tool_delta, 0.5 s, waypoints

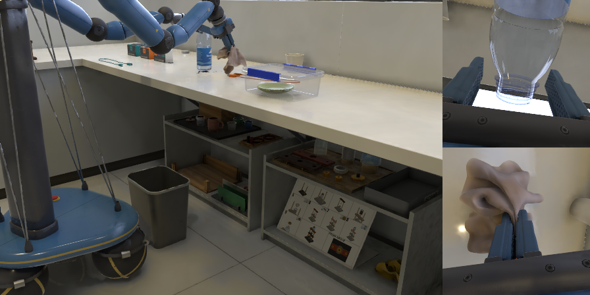R 44 215 1972, 39 87 31, 67 -50 54, 8. L -73 156 2128, 79 34 51, -54 0 84, 84. Base. Camera 1091, 0 33 94, 100 0 0

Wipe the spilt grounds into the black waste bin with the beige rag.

R500500500500500500496 L497500506500500500494 B500500500
